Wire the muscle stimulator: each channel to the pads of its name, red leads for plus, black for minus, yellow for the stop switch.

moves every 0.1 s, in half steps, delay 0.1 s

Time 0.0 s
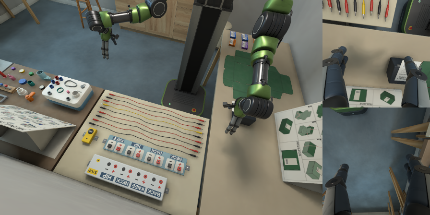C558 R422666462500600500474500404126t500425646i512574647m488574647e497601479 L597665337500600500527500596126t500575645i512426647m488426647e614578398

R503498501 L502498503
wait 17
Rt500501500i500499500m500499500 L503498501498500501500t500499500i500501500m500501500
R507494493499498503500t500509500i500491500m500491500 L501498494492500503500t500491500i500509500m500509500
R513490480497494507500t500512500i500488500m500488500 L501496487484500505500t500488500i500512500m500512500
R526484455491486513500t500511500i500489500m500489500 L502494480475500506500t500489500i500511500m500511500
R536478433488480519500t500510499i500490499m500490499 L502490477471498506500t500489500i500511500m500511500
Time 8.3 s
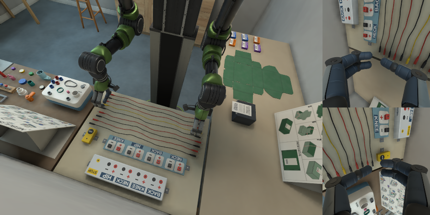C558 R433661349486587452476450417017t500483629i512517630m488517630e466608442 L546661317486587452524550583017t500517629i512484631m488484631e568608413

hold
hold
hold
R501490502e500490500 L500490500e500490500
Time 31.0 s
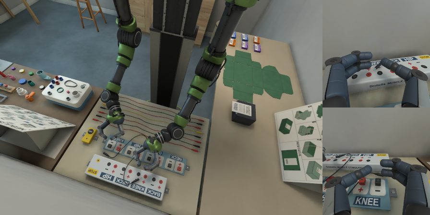C558 R443678311480513403402495520017t500483629i512516631m488516630e463618431 L488673278457498410411516542018t500518630i512484630m488483631e560620380

R528476480528490478500 L611488523472512470500
R530482472533492477500 L620496519478508464500
R532486468534494479500 L622500518481506462500
R532486468534496479500 L620498519484504460500
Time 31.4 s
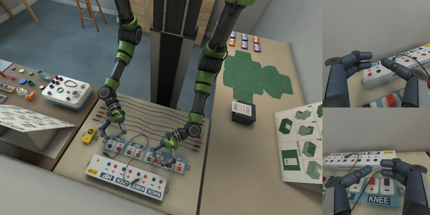C558 R448674308488532406401506515017t500483629i512516631m488516630e464617435 L507671282450492414419539544018t500518630i512484630m488483631e564620391

R533486470534498479500 L618498518489504460500
R532486468537500479500 L613498519492502458500
R532486468535502480500 L609500516496502455500
R531488466536506482500 L606498514500502455500
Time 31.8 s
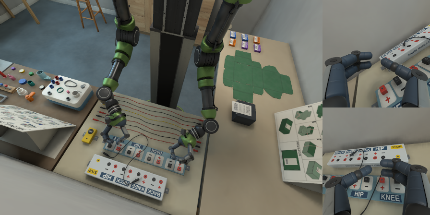C558 R453672302494551414402515516017t500483629i512516631m488516630e461618432 L527671285446499416432560542018t500518630i512484630m488483631e560619399

R533490465536508482500 L603498513505502455500
R533492463536512482500 L600498513507502455500
R534496460536514482500 L596498513509502454500
R533498458534516483500 L590498512510502456500
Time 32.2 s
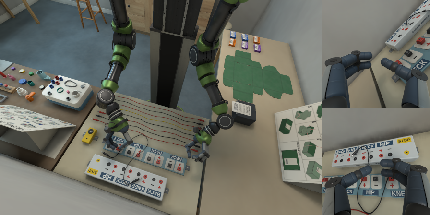C558 R458671297496567425405520523017t500483629i512516631m488516630e458619426 L542671287446513417449573545018t500518630i512484630m488483631e555618401

R535502457534518483500 L586498512514504458500
R533504455532522483500 L579500517517504459500
R533506455532524483500 L570502522519506459500
R532504457530526484500 L560504531522508460500
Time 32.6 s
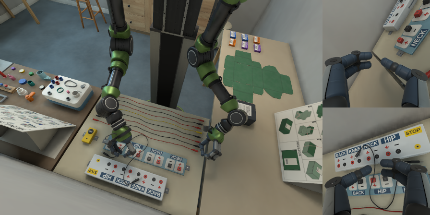C558 R464672289496582443411524540017t500483629i512516631m488516630e456620414 L559672290451535420472580553018t500518630i512484630m488483631e553618400

R531504459530526484500 L551506536523510462500
R529504460528528485500 L547508541526508462500
R529504460526528486500 L543510542527508464500
R528504461526530486500 L543510542530508465500
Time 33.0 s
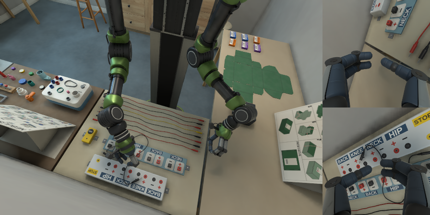C558 R470674281496591458421523557017t500483629i512516631m488516630e456619402 L569674296457557429494576565018t500518630i512484630m488483631e552618399

R528506461525530487500 L543510542531508466500
R526508462525532487500 L544510541531506466500
R524512464523532488500 L544510541531504466500
R520520464526530489500 L543510542531504466500
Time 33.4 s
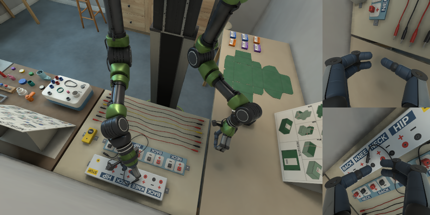C558 R474675275497596471433520572017t500483629i512516631m488516630e457617390 L575676303466574441509565576018t500518630i512484630m488483631e553618399

R517528466528528492500 L542510540534504467500
R515536467529526494500 L539512539535504469500
R512538471528524496500 L534514535532504473500
R508532479524518497500 L525512529527502479500
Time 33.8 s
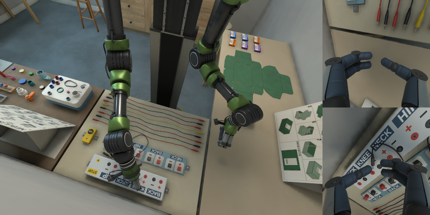C558 R477681269500599490449509586017t500483629i512516631m488516630e459612376 L584679311483590460523543587018t500518630i512484630m488483631e555619397

R505522485518514498500 L518508522518502484500
hold
hold
L500498504502500499500
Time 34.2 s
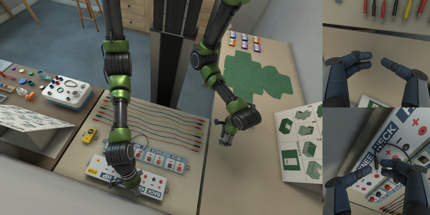C558 R478685266500600500456500590017t500483629i512516631m488516630e461607365 L587681314491595470527532591018t500518630i512484630m488483631e556619396

hold
hold
hold
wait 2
R498498504 L498500504
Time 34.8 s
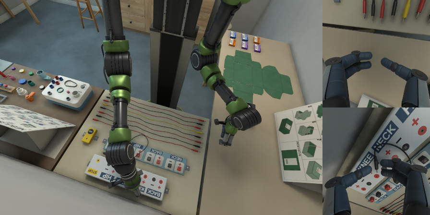C558 R478685266500600500456500590017t500483629i512516631m488516630e461607365 L587681314491595470528531591018t500518630i512484630m488483631e557619396

hold
hold
hold
R499512503
R498526504
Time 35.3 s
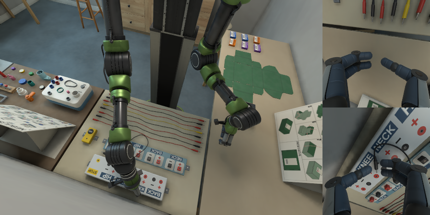C558 R478685266500600500456500590017t500483629i512516631m488516630e461607365 L587681314491595470528531591018t500518630i512484630m488483631e556619396

R498530504
R499528503
R499526503
R499526503
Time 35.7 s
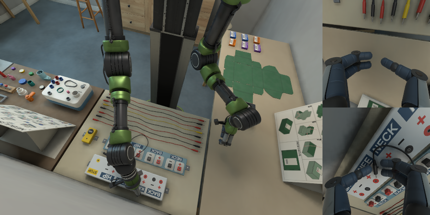C558 R478690266500600500456500590017t500483629i512516631m488516630e461606364 L587681314491595470528531591018t500518630i512484630m488483631e556619396

R499520503
R498518504
Rt500502502i500496501m500496501
R497516507503500501500i500496501m500496501
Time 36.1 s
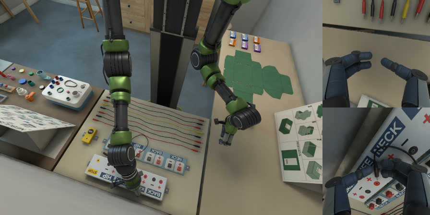C558 R478692266500600499456501590015t500485627i512516630m488516630e461605362 L587681315491595470527531591018t500518630i512484630m488483631e556619396

R497516507t500502502i500496501m500496501
Rt500503502i500496501m500496501
Ri500496501m500496501
Rt500502502i500496501m500496501
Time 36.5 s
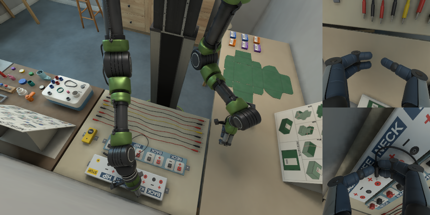C558 R479692265500600499456501590007t500488627i512512630m488512630e461604361 L587681314491595470527531591018t500518630i512484630m488483631e557619396

Rt500498501i500501500m500501500
Rt500501500i500499499m500499499
Rt500502499i500498499m500498499
Rt500503499
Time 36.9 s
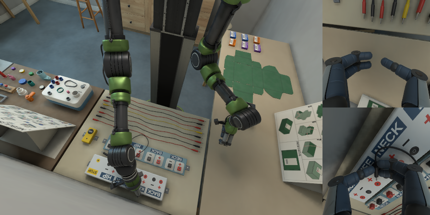C558 R478692265500600499456501590005t500488627i512510629m488511629e461604361 L587681314491595470527531591018t500518630i512484630m488483631e557619396

R496514509 L498498501
R496510509t500502500i500498500m500498500
R498506508
R498504508
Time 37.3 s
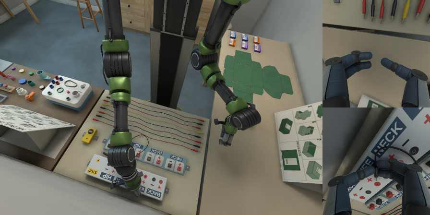C558 R478692266500600500456500590004t500489626i512509629m488510629e461604361 L587681314491595470527531591018t500518630i512484630m488483631e557619396

R498502508
R498500508
R498498508t500501501i500499500m500499500
hold
